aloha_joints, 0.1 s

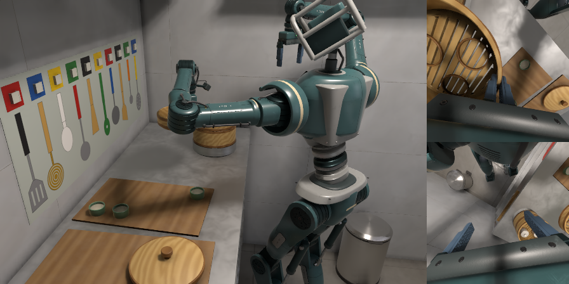R joints 146 30 -95 106 -37 98 -101, 277 -79 451, 0 0 -100, 0 100 0, 110. L joints 96 77 -80 115 -82 105 -70, 373 363 251, -2 1 -100, -95 32 2, 8. Torso joints 443. Base. Camera -636 999 711, 73 -55 -41, -60 -80 1
[1.681, 1.345, -1.389, 2.003, -1.423, 1.840, -1.223, 0.07, 2.553, 0.517, -1.659, 1.854, -0.638, 1.716, -1.771, 1.00, 0.443, 0.000, 0.000, 0.000]

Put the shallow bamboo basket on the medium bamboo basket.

[1.692, 1.141, -1.399, 1.926, -1.419, 1.826, -1.311, 0.00, 2.552, 0.518, -1.659, 1.854, -0.637, 1.716, -1.771, 1.00, 0.443, 0.000, 0.000, 0.000]
